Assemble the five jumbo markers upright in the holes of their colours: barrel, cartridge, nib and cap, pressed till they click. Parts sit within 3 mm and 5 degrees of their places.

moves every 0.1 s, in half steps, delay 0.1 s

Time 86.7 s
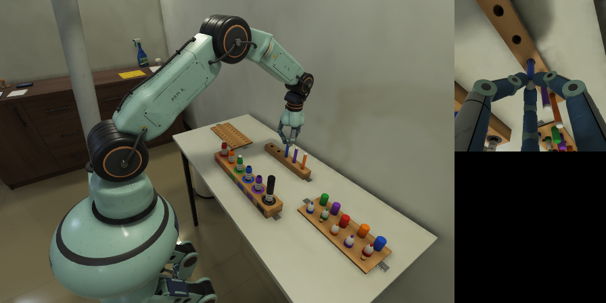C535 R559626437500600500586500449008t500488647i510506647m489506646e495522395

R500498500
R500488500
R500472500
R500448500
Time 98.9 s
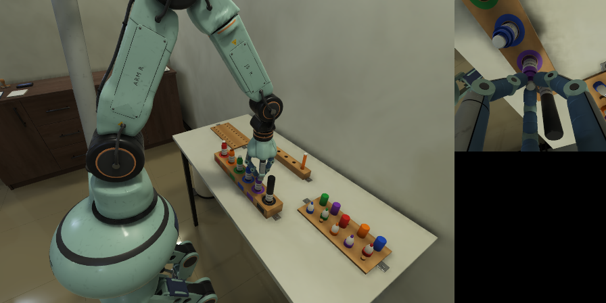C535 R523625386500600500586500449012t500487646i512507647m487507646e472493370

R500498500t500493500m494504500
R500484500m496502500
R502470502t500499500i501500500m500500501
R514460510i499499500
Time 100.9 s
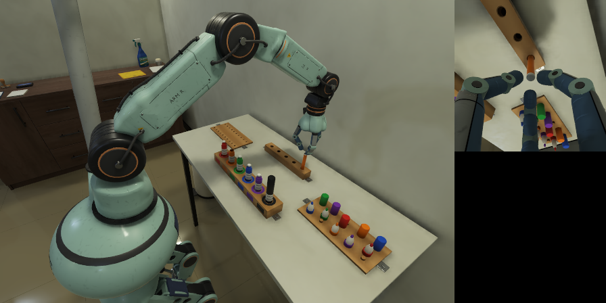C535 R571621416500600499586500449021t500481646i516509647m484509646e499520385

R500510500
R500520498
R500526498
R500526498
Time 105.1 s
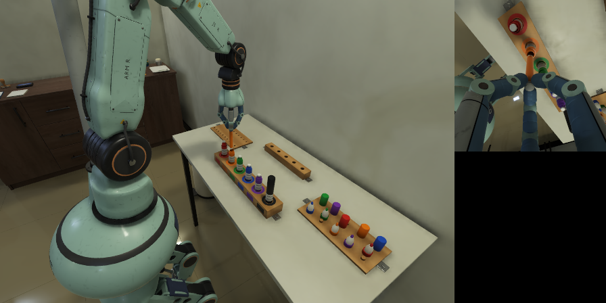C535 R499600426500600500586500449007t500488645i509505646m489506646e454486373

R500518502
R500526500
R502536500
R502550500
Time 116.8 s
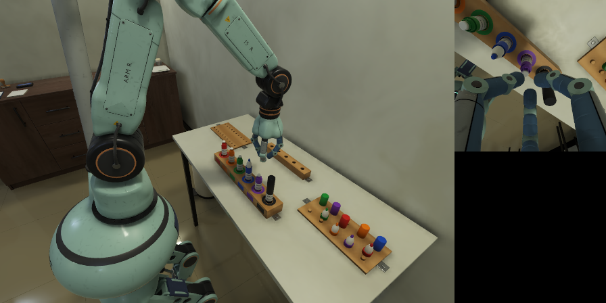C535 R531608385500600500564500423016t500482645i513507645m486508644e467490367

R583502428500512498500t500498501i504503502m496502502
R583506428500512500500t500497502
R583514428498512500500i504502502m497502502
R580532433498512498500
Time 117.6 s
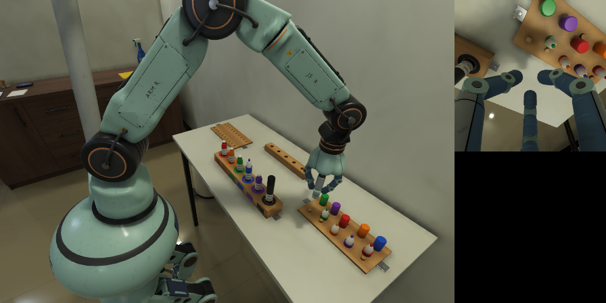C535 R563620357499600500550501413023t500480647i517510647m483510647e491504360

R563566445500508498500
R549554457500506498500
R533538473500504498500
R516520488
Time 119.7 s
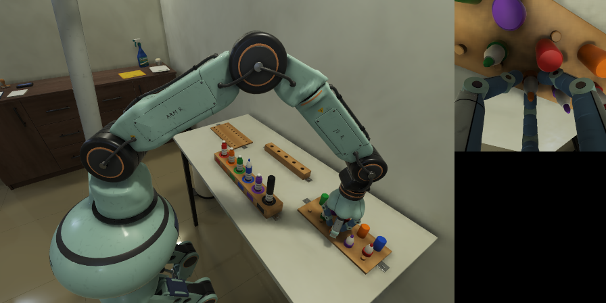C535 R576645346500600500544500410019t500483647i515509647m484509647e510526353

Ri499499500m501500500
Rt500505497i493496496m507497496
Rt500510494i487492492m513493492
R500498500t500513493i482490489m517490490
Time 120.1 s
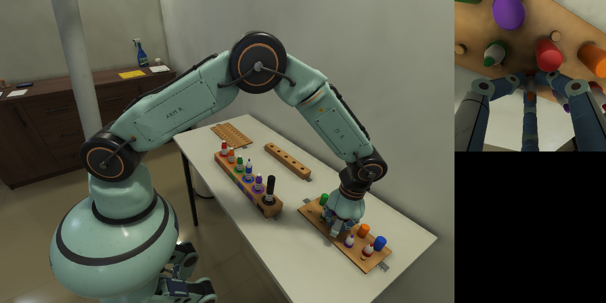C535 R576645346500600500544500410014t500486647i513508647m486508647e510526353

R500484500
R498468502
R489442512i484491490
R475422526
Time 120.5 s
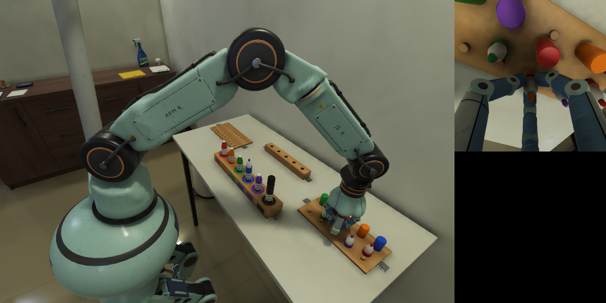C535 R576640346500600500544500410013t500487646i512507646m486507646e507522354

R459416542
R447422554
R440428563
R438434565
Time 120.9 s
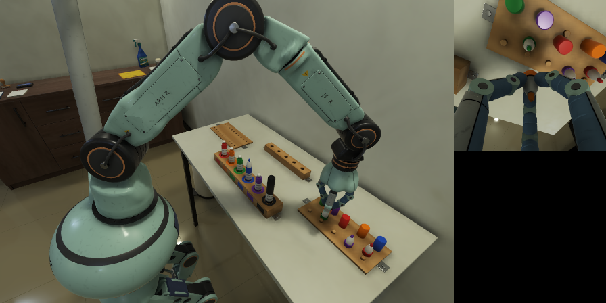C535 R567623356501600500544500410013t500487646i512507646m486507646e494507359

R435446570
R429462574
R424478579
R422492579
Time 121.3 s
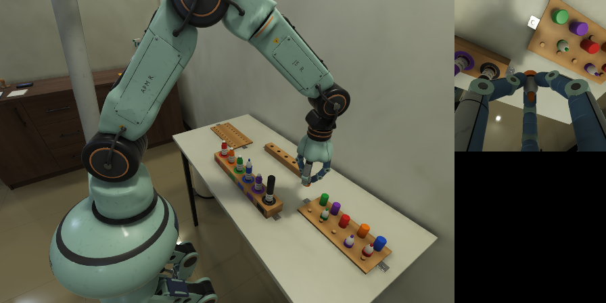C535 R552612371501600500544499410013t500487646i512507646m486507646e480497365

R422500581
R424500581
R424500579500500502500
R422500579
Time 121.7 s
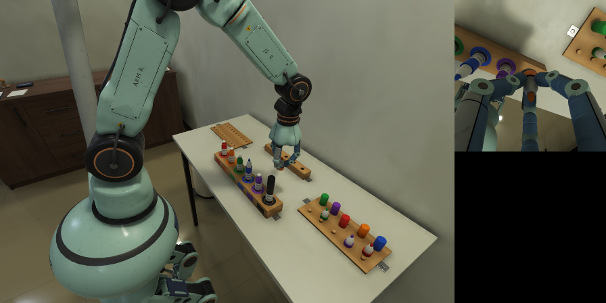C535 R535612389501600500544499410012t500487646i512507646m486507646e470492370

R424500581
R422500581
R422500581
R424502579
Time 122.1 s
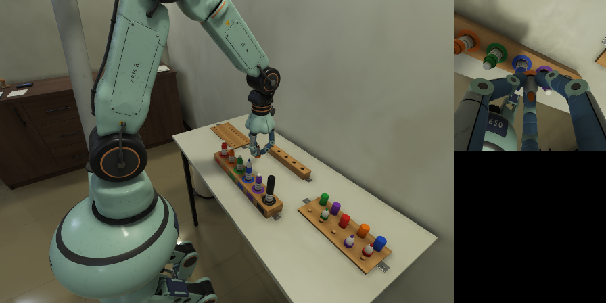C535 R518612407501600499544499410012t500487646i512507646m486507646e463489374

R424508579
R431514574
R447522556
R465526537
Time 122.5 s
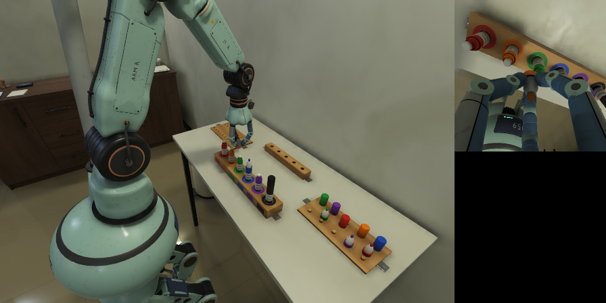C535 R503614423501600500544499410012t500487646i512507646m486507646e460490379

R484516516
hold
hold
R502500500
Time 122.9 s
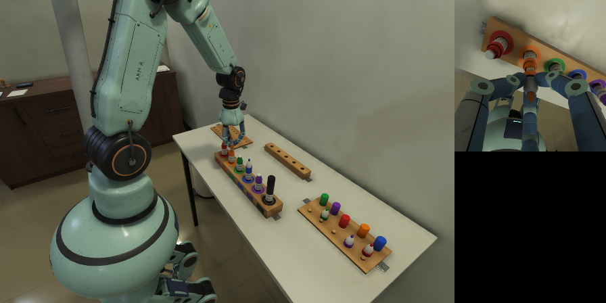C535 R499617426500600500544500410012t500487646i512507646m486507646e461491380

hold
Ri485490490m516492491
R500502502
R501508504
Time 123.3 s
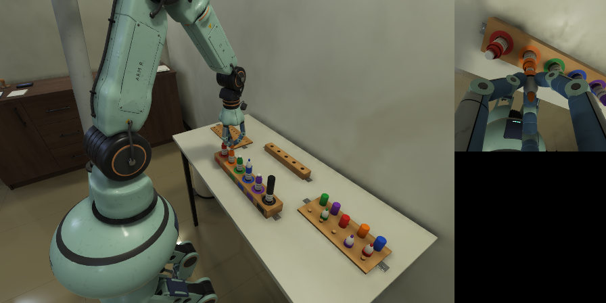C535 R500617427500600500544500410012t500487646i512507646m486507646e461491381

R501514504
R500520502
R500526500
R502530498
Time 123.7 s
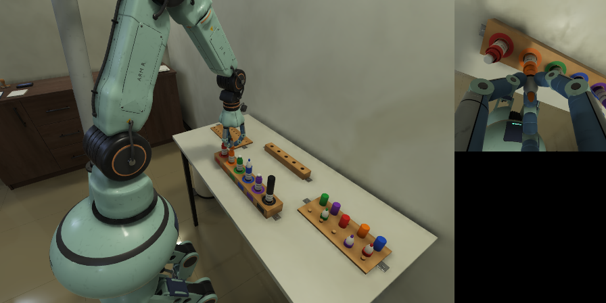C535 R500621427500600500544500410012t500487646i512507646m487508646e463492383

R502528500
R500526500
R498524500
R500530500
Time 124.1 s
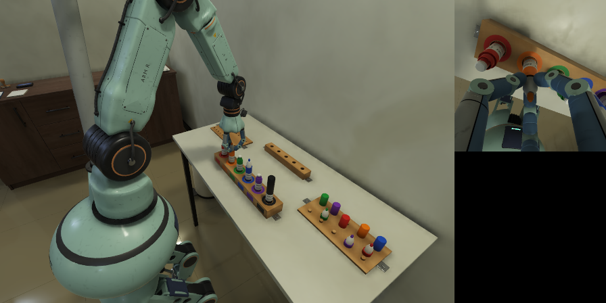C535 R500625427500600500544500410012t500486646i512506645m487507645e465494385

R500534500
hold
R500524500
R500508500
R500502500
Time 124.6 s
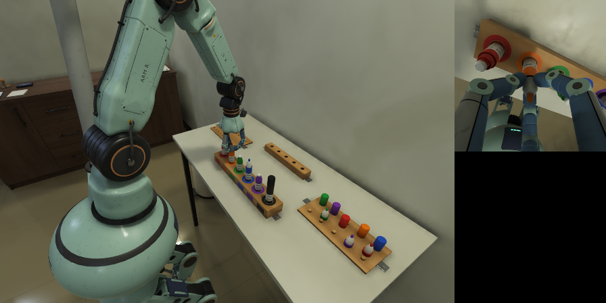C535 R500625427500600500544500410012t500486646i512506645m487507644e465494385

R500502500
R500502500
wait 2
R500500500t500506497i492496496m508495496
Rt500500499i499500500m501500500
Rt500498500i502501500m498501500
Rt500496500i503502500m497502500
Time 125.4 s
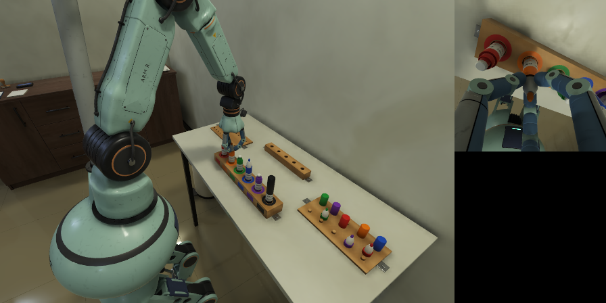C535 R500625427500600500544500410015t500485646i513507646m486508646e465494385

Rt500491500i507504500m493504500
R500498500t500491500i508505500m492505500
R500486500t500494500i505503501m496503501
R502470500t500501500i501501501m500500501
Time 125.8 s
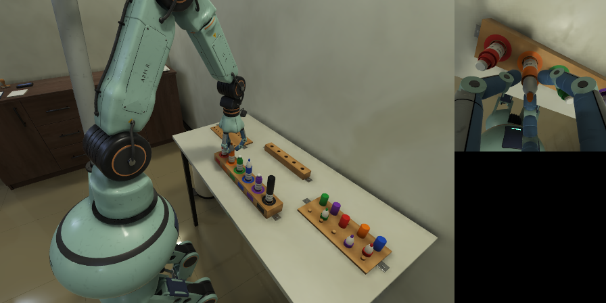C535 R500624427500600500544500410031t500476646i520511646m479512646e464493384

R504448497t500505499i495498499m505497499
R509434491t500504500i497499500m503498500
R526442470t500503499i496498498m504498498
R546460449t500507497i491495496m509495496
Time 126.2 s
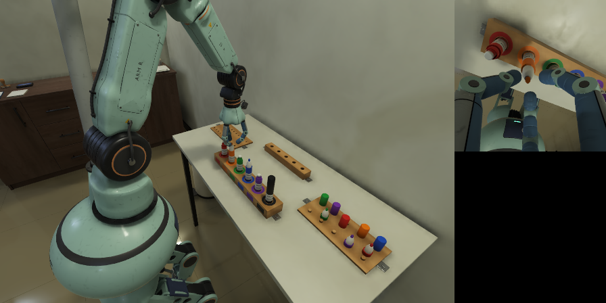C535 R501612425500600501544500410025t500479646i518510646m482510646e459489377

R562480435t500501500i499499500m501499500
R569494426t500504499i495497498m505497498
R572500421t500495502i505503503m495503503
R572500419t500501500i498499500m502499500
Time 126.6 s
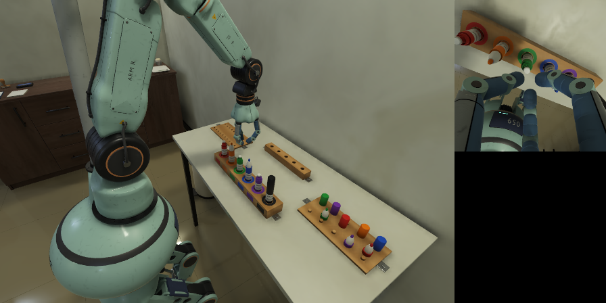C535 R515608410500600501544501410015t500483645i513507644m487508644e462488372

R572500421t500497502i504502503m496502503
R574502421
R572502423m497502501
R574500421
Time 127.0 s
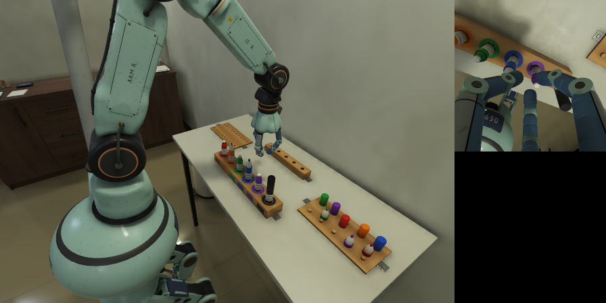C535 R531608393500600501544501410022t500480647i516509647m483509647e468491369

R572500419
R572500421
R572500421
R574502419
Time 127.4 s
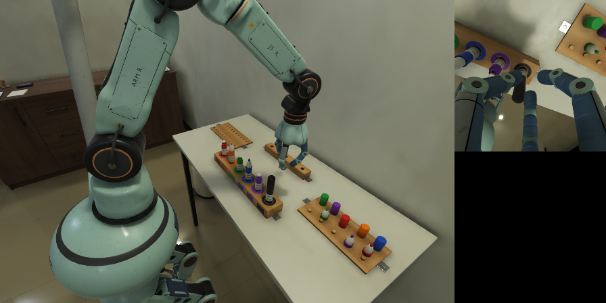C535 R546608376499600500544501410023t500480647i517509647m483510646e478495365

R570510424
R571518426
R567534426
R565550428
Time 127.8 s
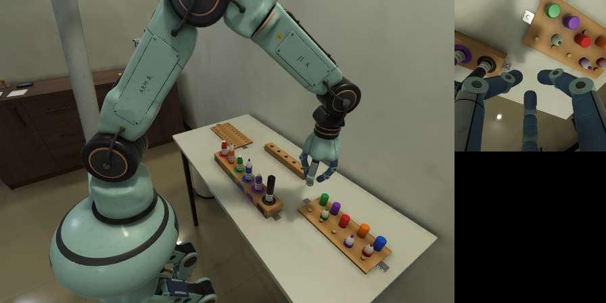C535 R562611359499600500544500410023t500480647i517510647m483510646e490503359

R561558433
R560562437
R556564440
R553562442
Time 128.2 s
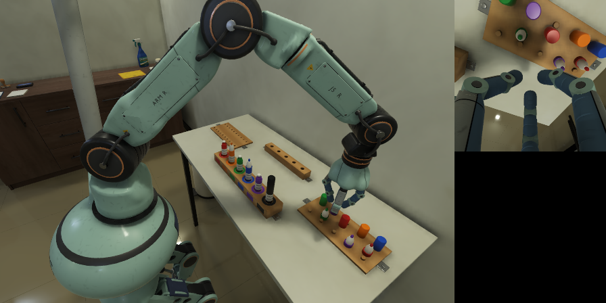C535 R575624344499600500544500410023t500480647i517510647m483510646e503517352

R542550454
R528534470
R512516486
hold
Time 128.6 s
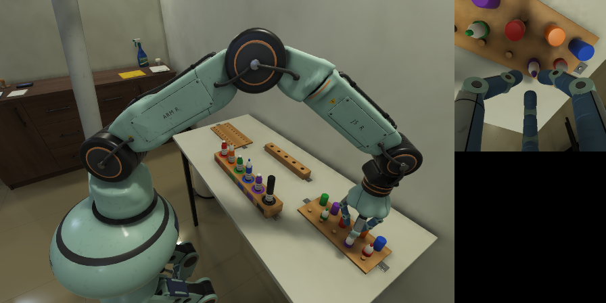C535 R583633335499600500544500410023t500480647i517510647m483510646e509526348

R500500502
hold
R500502500
R500506500
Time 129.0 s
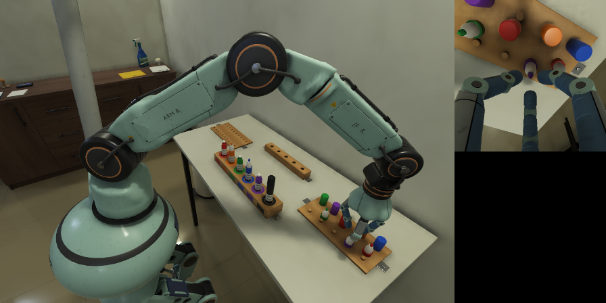C535 R583634336500600500544500410023t500480647i517510647m483510646e509526348

R500514500
R500524500
R500534500
R500538500
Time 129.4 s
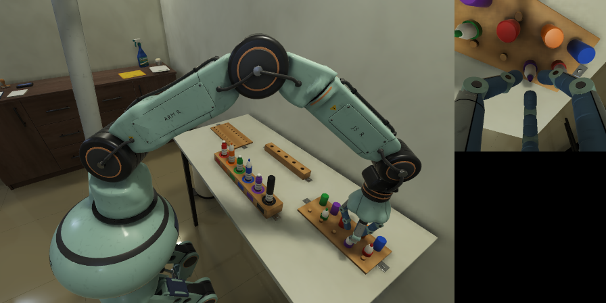C535 R583638335500600500544500410023t500480647i517510647m483510646e511528348

R500536500
R498528500
R500518500
hold
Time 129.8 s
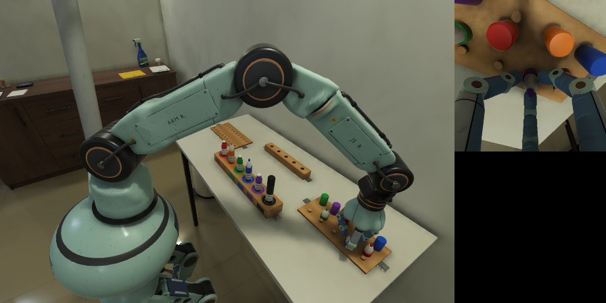C535 R583644336500600500544500410023t500480647i517510647m483510646e513532348

hold
R500500500t500505500i495497500m504498500
hold
Rt500506500i495497500m504498500
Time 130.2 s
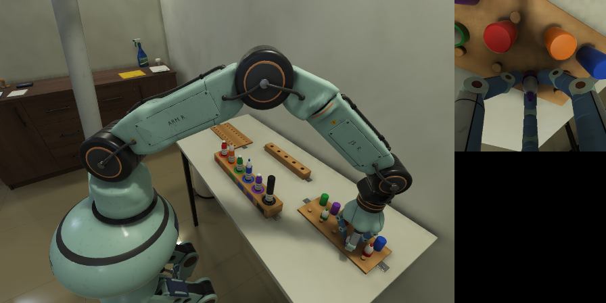C535 R583645336500600500544500410019t500483647i515508647m484509646e513532348

Rt500505500i494497499m504497500
Rt500503498i495497497m504497498
Rt500508495i489493493m510494494
Rt500512493i484490489m516491490
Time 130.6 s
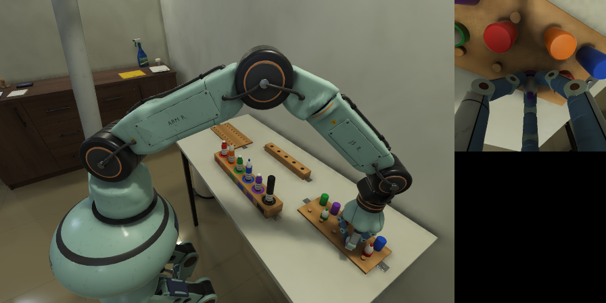C535 R583645336500600500544500410015t500485647i512507647m485508647e513532348

Rt500513493i484491490m516492490
R500498500m516492491
R500486500t500512494
R498468502
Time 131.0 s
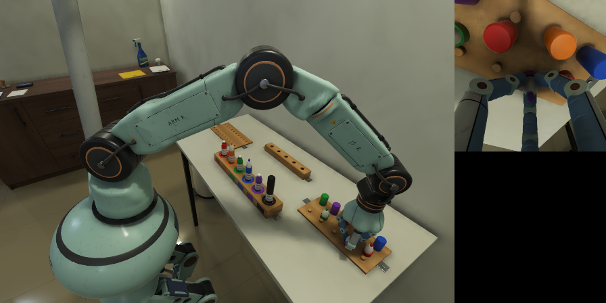C535 R583645336500600500544500410013t500486646i512507646m486508646e512531348

R489444510
R476424519
R458416534500502500500
R444420548500504500500
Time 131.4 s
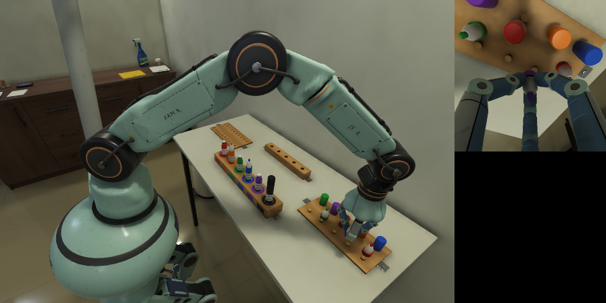C535 R579632338500600500544500410013t500486646i512507646m487508646e505519351

R439428553500506502500
R435430555500506502500
R435434555500504502500
R431436558500504502500
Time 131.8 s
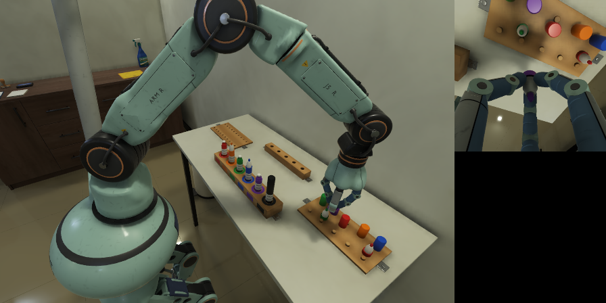C535 R566616350501600500540499408013t500486646i512507646m487508646e491504357

R428446562500506502500
R424458565500506502500
R420476567500506502500
R417492570500506502500
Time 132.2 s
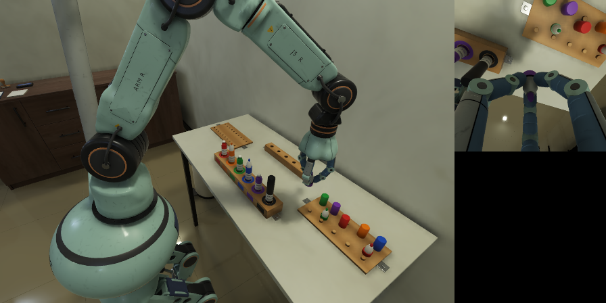C535 R550605363501600499537499407013t500486646i512507646m487508646e475493362

R417498572500506502500
R419500570502506502500
R422508567502506502500
R429518558500506502500
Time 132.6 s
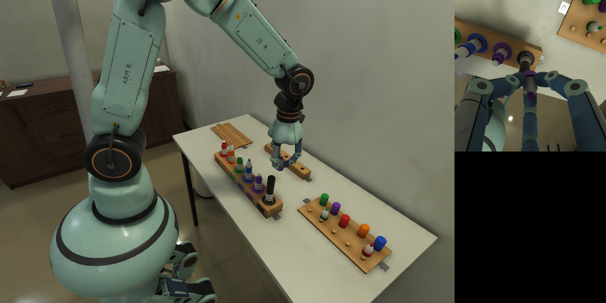C535 R532605379500600500532500405012t500486646i512507646m487508646e463488365

R451538541
R473554522
R491552509502502500500
R498536502
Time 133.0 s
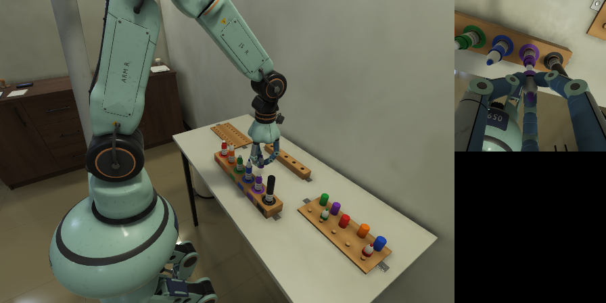C535 R523614387500600499530500405012t500486646i512507646m487508646e465489368

R500518500
hold
hold
hold
